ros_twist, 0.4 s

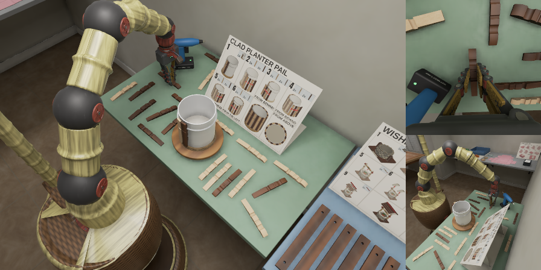R 616 303 22, 0 0 -100, -100 0 0, 18. Base. Camera 23 -472 1001, 40 38 -83, 69 -72 0

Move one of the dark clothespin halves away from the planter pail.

twist: {linear: {x: 0.000, y: 0.017, z: 0.088}, angular: {x: 0.00, y: 0.00, z: 0.23}}
gripper: {position: 0.014}
cmd_vel: {linear: {x: 0.000, y: 0.000}, angular: {z: 0.000}}
